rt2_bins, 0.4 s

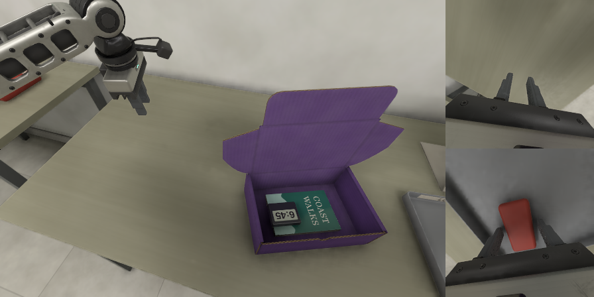R 189 -658 23, 0 0 -100, 93 -38 0, 72. L 523 195 201, 17 0 -99, -99 0 -17, 30. Base. Head 0 50. Camera 117 0 515, 65 0 -76, 0 -100 0

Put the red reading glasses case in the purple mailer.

0 128 128 126 128 128 128 155 128 128 128 128 128 128 186 128 128 128 128 128
